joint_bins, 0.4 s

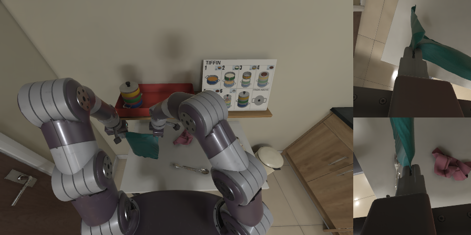R joints -38 30 11 94 -2 33 -51, 436 98 345, 16 11 -98, 99 -1 16, 1. L joints 16 26 -2 123 2 22 -6, 432 296 345, 18 4 -98, 21 -98 0, 2. Torso joints 826. Base. Head 0 48. Camera 21 2 950, 67 0 -74, 0 -100 0

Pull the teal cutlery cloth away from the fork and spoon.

121 145 132 111 61 124 189 1 122 142 134 119 121 96 133 0 128 128 128 128 128 128
